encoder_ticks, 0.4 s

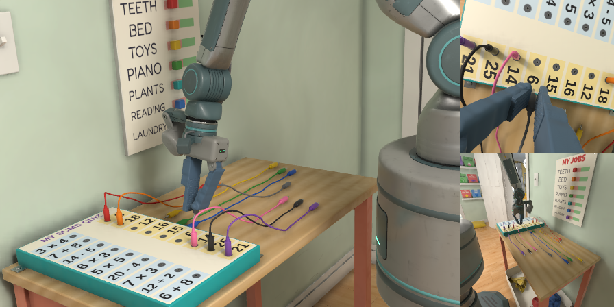R joints 8 41 117 36 18 75, 537 -28 89, 15 16 -98, 89 -45 6, 10. Torso joints 179. Base. Camera 187 1064 535, 23 -93 -29, -97 -22 -5
2141,2514,3380,2454,2250,2896,10,179,0,0,2048

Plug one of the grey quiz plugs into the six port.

2088,2520,3347,2169,2275,3227,0,179,0,0,2048
